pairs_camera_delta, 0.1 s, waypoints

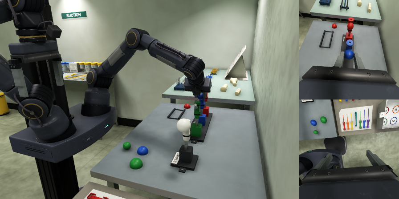R -297 -36 583, 4 95 32, -39 31 -87, 110. L 243 -21 1004, 31 46 83, 92 7 -39, 30. Base. Camera 1294, -4 -95 -31

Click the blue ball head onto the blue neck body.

R: position x=+1 y=-1 z=+1 rotation rx=-0.1 ry=+0.0 rz=+0.0 | L: position x=+5 y=+9 z=+15 rotation rx=+0.1 ry=-0.3 rz=+0.8 grip=-30 | base forward=+0 left=+0 turn_left=+0.0
